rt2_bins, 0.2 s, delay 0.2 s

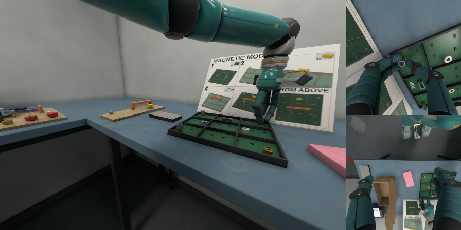R 290 -150 1085, 0 0 -100, 0 100 0, 126, tips 0 -75 146, 12 74 147, -12 74 147. L 637 0 833, 1 1 -100, -90 44 0, 8, tips 0 13 145, 12 -11 146, -12 -13 146. Base. Head 33 16. Camera 172 50 941, 81 52 -27, 54 -84 0

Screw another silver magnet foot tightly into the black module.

0 128 128 128 128 128 128 0 128 128 128 128 128 128 128 128 128 129 127 128 128 128 214 222 128 129 128 128 127 128 128 128 128 128 128 128 128 128
